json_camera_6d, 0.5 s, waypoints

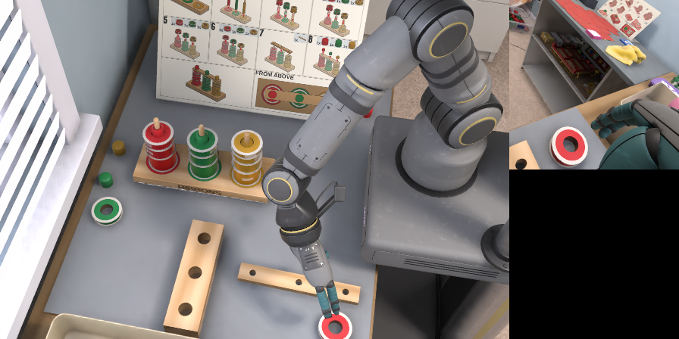R 117 196 1074, 19 52 84, 20 81 -55, 78, tips 13 -6 104, 20 84 105, 5 84 106. Base. Camera 1848, 2 -56 -83
{"arm": {"position": [0.117, 0.196, 1.074], "rotation": [0.962, -0.267, -0.049, 0.198, 0.814, -0.546], "gripper": 0.078, "thumb": [0.013, -0.006, 0.104], "index": [0.020, 0.084, 0.105], "middle": [0.005, 0.084, 0.106]}, "base": [0.000, 0.000, 0.000]}

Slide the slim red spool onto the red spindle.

{"arm": {"position": [0.140, 0.260, 1.085], "rotation": [0.902, -0.429, 0.054, 0.393, 0.763, -0.513], "gripper": 0.078, "thumb": [0.013, -0.006, 0.105], "index": [0.020, 0.084, 0.106], "middle": [0.005, 0.085, 0.106]}, "base": [0.000, 0.000, 0.000]}
